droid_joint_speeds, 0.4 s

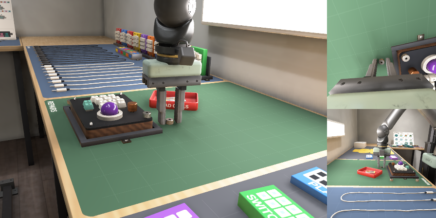R joints 93 43 25 101 -26 42 -47, 186 -511 16, 0 0 -100, 12 99 0, 25. Torso joints 482. Base. Camera -315 -247 235, 84 -42 -34, -43 -90 3

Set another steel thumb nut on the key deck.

[0.01, 0.00, 0.01, 0.00, -0.01, 0.01, -0.08, 0.77, -0.002, 0.000, 0.000, 0.000]
